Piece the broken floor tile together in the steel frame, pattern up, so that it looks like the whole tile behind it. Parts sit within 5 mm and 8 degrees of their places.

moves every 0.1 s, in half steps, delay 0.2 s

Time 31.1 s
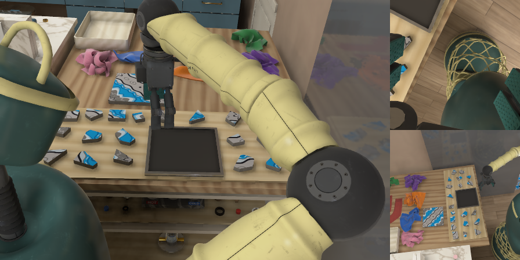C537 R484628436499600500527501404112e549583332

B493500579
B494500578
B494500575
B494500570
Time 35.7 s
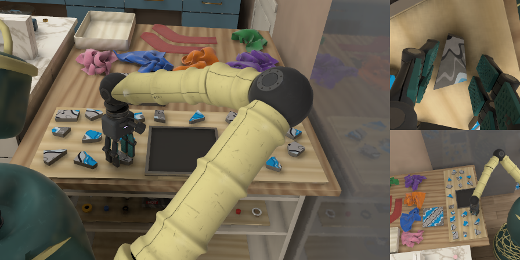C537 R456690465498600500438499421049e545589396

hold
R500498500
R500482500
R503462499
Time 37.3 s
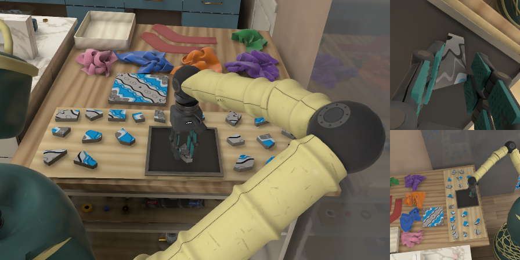C537 R507681464498600500404498473036e565587366

R562508500501524498500
R538518500499514497500
R518514500499506497500
R504504500
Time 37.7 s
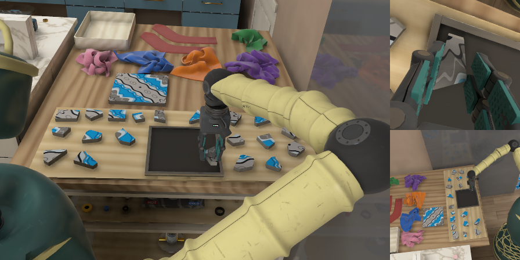C537 R525683464498600501400498495036e570589358

hold
hold
hold
hold
R499500502
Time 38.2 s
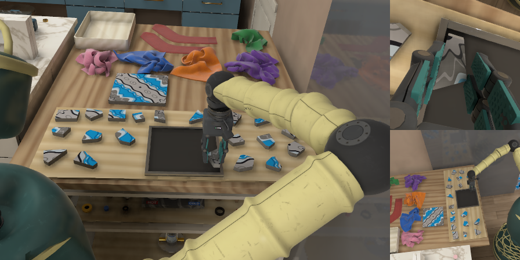C537 R527684464499600500400499496036e570590357

R499504502502500501500
R500506500
R501508498
R500510500
R499510502
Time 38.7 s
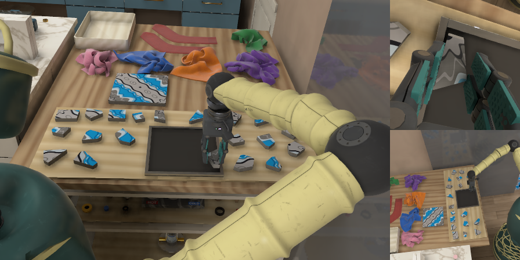C537 R527685464499600501400499496036e571590357

R500508500
R501508498
R502510496
R504510497
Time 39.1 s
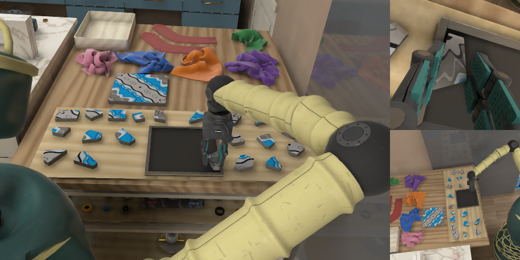C537 R527687464499600501400499496036e571591358

R504506497
R501502498
hold
hold
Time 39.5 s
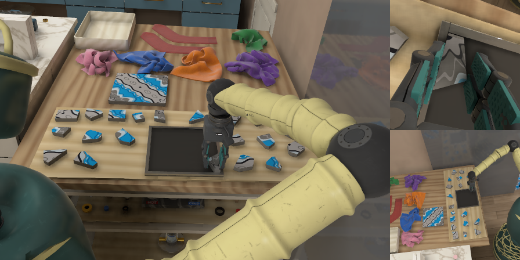C537 R527689463499600501400499496036e572592358

R498500499500500500514
R498500499500500500507
hold
hold
hold
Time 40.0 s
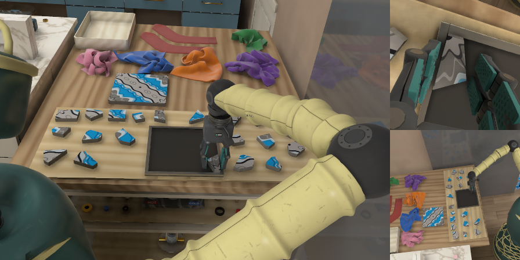C537 R527689463499600501400499496050e572592358

hold
R499492502
R499476502
R503466508500498500500
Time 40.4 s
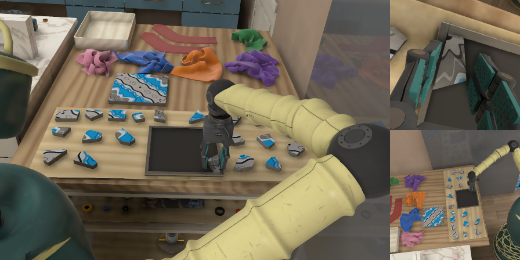C537 R527689463499600501400499496043e572592358

R508462521500494500500
R513470544500486500531
R519484568500480500500
R528496591498474499500
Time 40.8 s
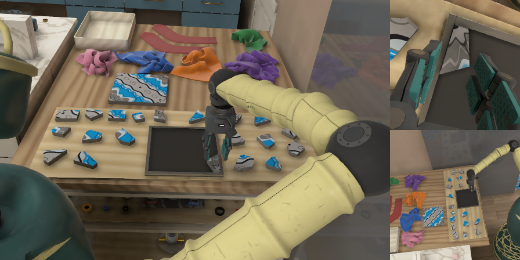C537 R529682467498600501400499492043e571590357

R534500607500468500500
R535500614500466500500
R536500616501468498500
R535500618503468499500
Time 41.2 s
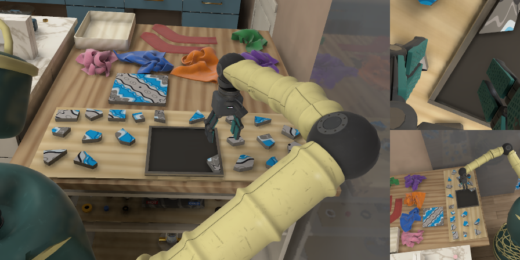C537 R536681487498600500404498471074e568596372

R536502616503466499500
R536506607503468499500
R531514594504472497500
R521520572504478497500
